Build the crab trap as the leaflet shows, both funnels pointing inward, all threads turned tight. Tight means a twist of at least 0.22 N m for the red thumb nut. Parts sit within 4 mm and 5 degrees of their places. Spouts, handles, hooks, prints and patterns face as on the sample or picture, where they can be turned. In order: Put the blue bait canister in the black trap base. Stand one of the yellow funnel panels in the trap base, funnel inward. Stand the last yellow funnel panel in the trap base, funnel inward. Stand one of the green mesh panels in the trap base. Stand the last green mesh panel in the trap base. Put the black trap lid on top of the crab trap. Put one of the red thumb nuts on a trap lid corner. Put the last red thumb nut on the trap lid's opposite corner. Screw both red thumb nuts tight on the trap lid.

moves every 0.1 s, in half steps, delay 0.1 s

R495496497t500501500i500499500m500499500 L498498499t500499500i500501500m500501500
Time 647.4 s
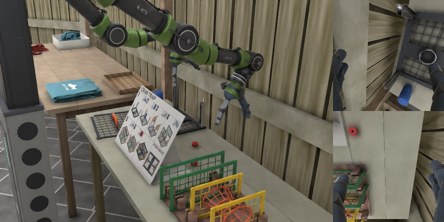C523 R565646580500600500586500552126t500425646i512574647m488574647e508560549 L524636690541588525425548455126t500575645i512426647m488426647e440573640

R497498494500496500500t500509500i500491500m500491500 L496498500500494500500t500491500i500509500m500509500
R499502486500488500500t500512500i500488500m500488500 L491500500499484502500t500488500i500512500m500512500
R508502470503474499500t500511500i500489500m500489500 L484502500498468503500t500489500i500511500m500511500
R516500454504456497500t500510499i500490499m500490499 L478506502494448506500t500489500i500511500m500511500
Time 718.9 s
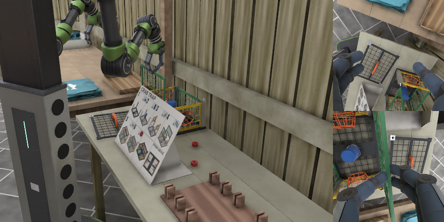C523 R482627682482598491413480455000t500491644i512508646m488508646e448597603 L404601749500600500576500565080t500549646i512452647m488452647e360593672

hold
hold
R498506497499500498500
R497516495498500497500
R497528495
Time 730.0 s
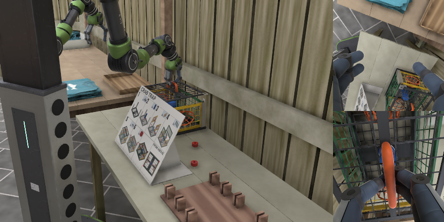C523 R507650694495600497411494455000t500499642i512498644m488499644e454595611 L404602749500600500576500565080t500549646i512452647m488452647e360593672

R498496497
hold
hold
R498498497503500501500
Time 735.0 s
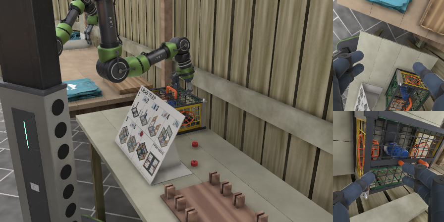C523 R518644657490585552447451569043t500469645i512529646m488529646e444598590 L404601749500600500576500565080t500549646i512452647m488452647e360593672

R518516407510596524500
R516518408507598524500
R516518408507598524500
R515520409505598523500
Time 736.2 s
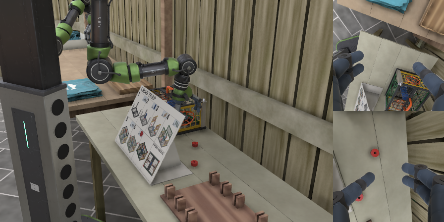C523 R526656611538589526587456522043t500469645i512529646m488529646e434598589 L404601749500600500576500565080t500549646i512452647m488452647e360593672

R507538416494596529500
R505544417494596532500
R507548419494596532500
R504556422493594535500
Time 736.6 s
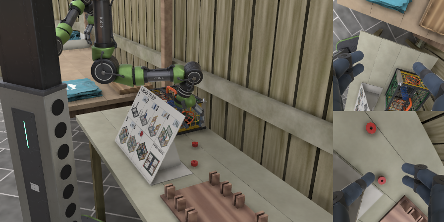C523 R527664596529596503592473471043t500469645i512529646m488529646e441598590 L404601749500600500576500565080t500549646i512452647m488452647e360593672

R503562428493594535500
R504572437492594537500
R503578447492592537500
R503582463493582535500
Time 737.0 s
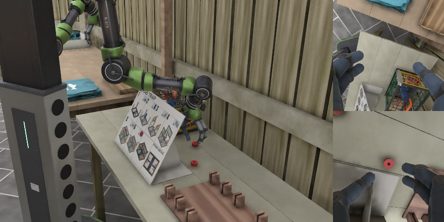C523 R528676585505599489566488426043t500469645i512529646m488529646e454597589 L404601749500600500576500565080t500549646i512452647m488452647e360593672

R502580476495568531500
R500568488498544520500
R497552495
R497532499
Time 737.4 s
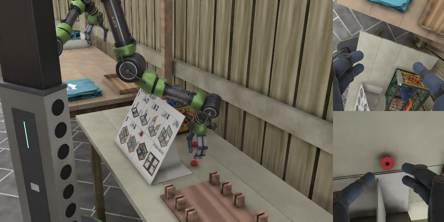C523 R528689582486598488542495409043t500469645i512529646m488529646e466595586 L404601749500600500576500565080t500549646i512452647m488452647e360593672

R497514499
hold
hold
hold
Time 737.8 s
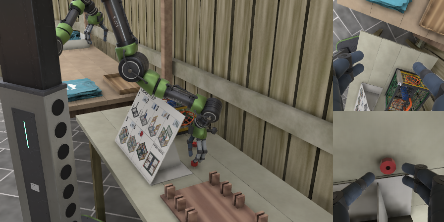C523 R527691582487598488541494409043t500469645i512529646m488529646e467595586 L404601749500600500576500565080t500549646i512452647m488452647e360593672

R500508500500498500500t500503500i500497500m500497500
R501516502500496500500t500504500i500495500m500496500
R501528502499496498500t500504500m500496500
R500532500499494498500t500504500i500495500m500496500
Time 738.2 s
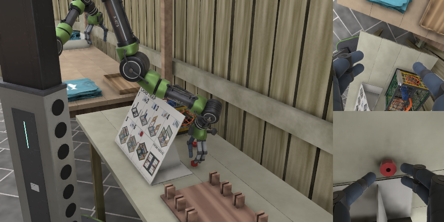C523 R528693582487598488543494410036t500472645i512526646m488526646e469594586 L404601749500600500576500565080t500549646i512452647m488452647e360593672

R500526500499494498500t500504500i500495500m500496500
R497516499t500504500m500496500
Rt500504500i500495500m500496500
R497502499500498500500t500504500i500495500m500496500
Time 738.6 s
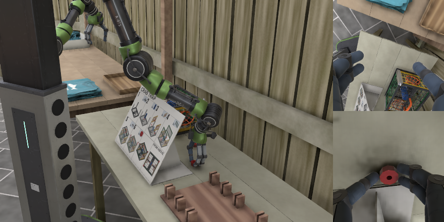C523 R528697582488598487545494411027t500477645i512521646m488522646e471594585 L404601749500600500576500565080t500549646i512452647m488452647e360593672

Rt500504500m500496500
Rt500499500i500501500m500496500
Rt500502499i500498499m500499499
Rt500507498i500494498m500496499
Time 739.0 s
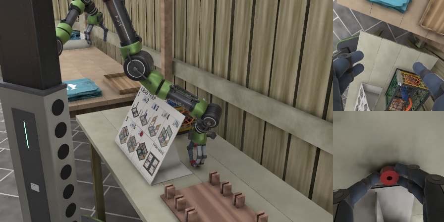C523 R528697582488598487546494411025t500478645i512519646m488519647e472593585 L404601749500600500576500565080t500549646i512452647m488452647e360593672

Rt500512496i500491497m500493497
R499496498t500509497i500493498m500494498
R499484498m500493498
R497468499i500493498
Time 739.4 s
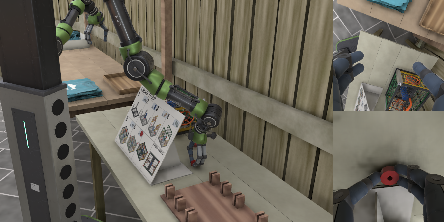C523 R528697582488598487546494411022t500480645i512518646m488520646e471594585 L404601749500600500576500565080t500549646i512452647m488452647e360593672

R495444503
R492422510t500508498i500492498
R481408530t500509497m500492498
R467406558t500510496i500491497m500491497
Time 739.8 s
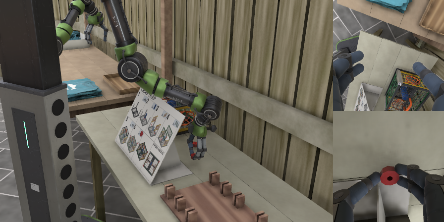C523 R527685584488598487546494411022t500480645i512518646m488519646e463596587 L404601749500600500576500565080t500549646i512452647m488452647e360593672

R451410589t500511496i500491497
R442416613m500491497
R436424628
R432430635
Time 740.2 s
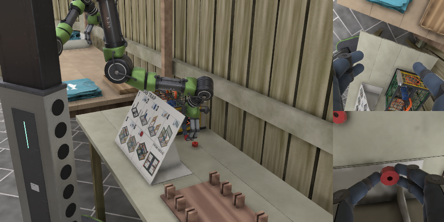C523 R519671601488598486546493411021t500480644i512518646m488519646e449598590 L404601749500600500576500565080t500549646i512452647m488452647e360593672

R431438641
R432444642
R433448644
R434450646
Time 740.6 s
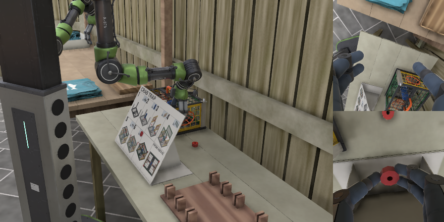C523 R508660625488598486546492411021t500480644i512518646m488519646e441598589 L404601749500600500576500565080t500549646i512452647m488452647e360593672

R433452647
R433454647
R431456648
R432456649504500502500
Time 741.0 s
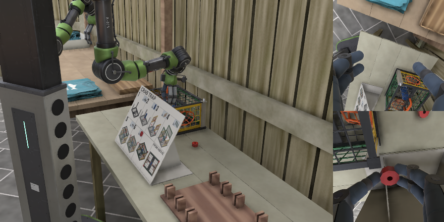C523 R497653650488598486546492411021t500480644i512518646m488519646e443598590 L404601749500600500576500565080t500549646i512452647m488452647e360593672

R432458649
R432460649
R431462648503500501500
R429462649
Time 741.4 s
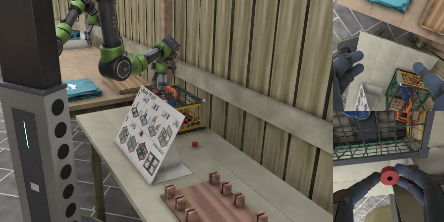C523 R485646676488598486546493412021t500480644i512518646m488519646e449597598 L404601749500600500576500565080t500549646i512452647m488452647e360593672

R426464648
R425468646
R429474637
R434484622
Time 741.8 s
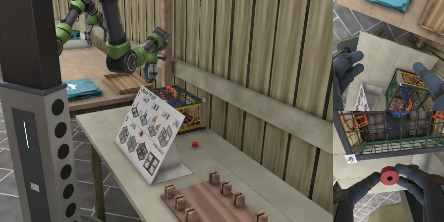C523 R473640701488598486546494412021t500480644i512518646m488519646e454594614 L404601749500600500576500565080t500549646i512452647m488452647e360593672

R449498592
R463512562
R479524531
R491528512
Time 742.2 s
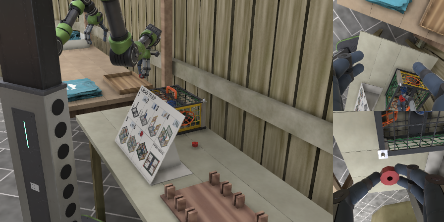C523 R466642714488598487546494412021t500480644i512518646m488519646e454591623 L403602749500600500576500565080t500549646i512452647m488452647e360593672

R498522501
hold
hold
hold
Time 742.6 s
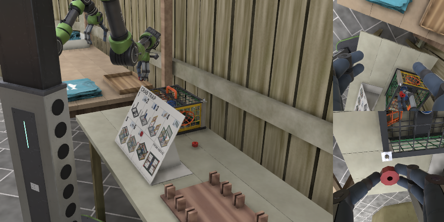C523 R466645714488598487546494411021t500480644i512518646m488519646e454591623 L404601749500600500576500565080t500549646i512452647m488452647e360593672

hold
R499508498
R498520497
R498536497
R498546497
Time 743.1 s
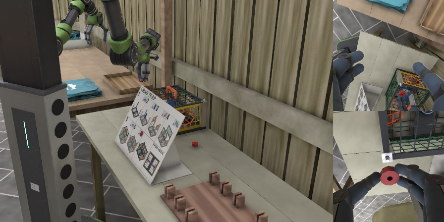C523 R465648714488598487546494412021t500480644i512518646m488519646e454591623 L404601749500600500576500565080t500549646i512452647m488452647e360593672

R499544498
R501536497
R501520497500500500500
R501510497
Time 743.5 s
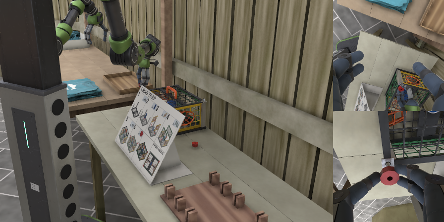C523 R465655714488598487546494412021t500480644i512518646m488519646e454591624 L404601749500600500576500565080t500549646i512452647m488452647e360593672

hold
hold
hold
R499498498499500498500t500510497i500490496m500490497
R499500498
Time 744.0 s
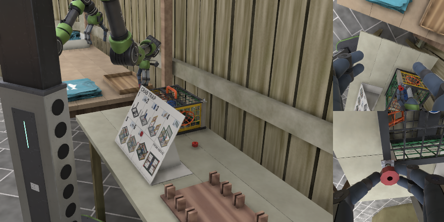C523 R466655714488598487546494412021t500480644i512518646m488519646e454591624 L404601749500600500576500565080t500549646i512452647m488452647e360593672

R499502498
R499508498
R499510498
R499512498
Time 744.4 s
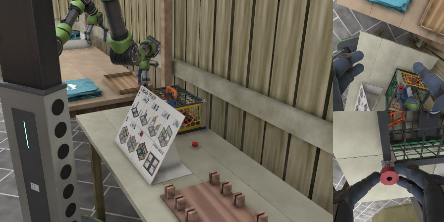C523 R466656714488598486546493412021t500480645i512517646m488519646e454591624 L404601749500600500576500565080t500549646i512452647m488452647e360593672

R499512498
R499512498
R499508498
R499504498500500500500
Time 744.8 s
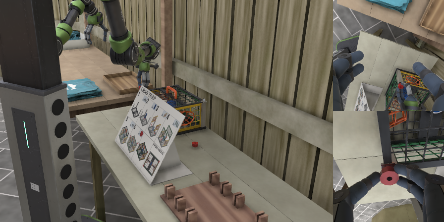C523 R466659714488598486546493412021t500480645i512517646m488519646e454591624 L404601749500600500576500565080t500549646i512452647m488452647e360593672

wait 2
R499498498t500509498i500493498m500492498
Rt500503499i500497499m500497499
Rt500499500i500501500m500501500
Rt500498500i500502500m500502500
Rt500497500i500503500m500503500
R498498497t500496500i500504500m500504500
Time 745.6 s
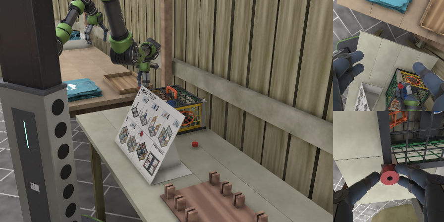C523 R466658714488598486546493412026t500477645i512520646m488521646e454591625 L404601749500600500576500565080t500549646i512452647m488452647e360593672

Rt500497500
Ri500504500
R499496498t500496500i500505500m500504500
R499486498t500495500i500506500m500505500
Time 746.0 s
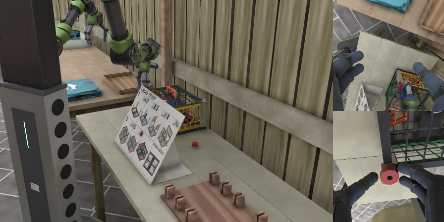C523 R465658714488598486546493412034t500474645i512525646m488525646e454591624 L403601749500600500576500565080t500549646i512452647m488452647e360593672

R501472497
R505460492
R513454483
R530454461
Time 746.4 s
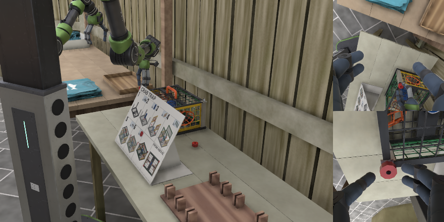C523 R466653714488598486546493412042t500470645i512529646m488529647e454591623 L404601749500600500576500565080t500549646i512452647m488452647e360593672

R549458435
R570464408
R587472388
R596482378500498500500
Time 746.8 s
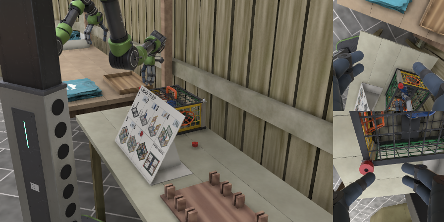C523 R477646700488598487546494411042t500470645i512529646m488529647e455594614 L404601749500600500576500565080t500549646i512452647m488452647e360593672

R599492371499494498500
R599502371500488496500
R598510370501484495500
R597518371503482493500
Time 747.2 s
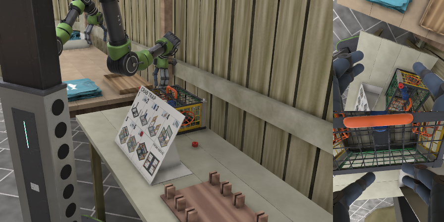C523 R494646679490599487551494414042t500470645i512529646m488529647e454596603 L404601749500600500576500565080t500549646i512452647m488452647e360593672

R594526370504480491500
R593536368504480491500
R591542369504480491500
R588552371505480492500
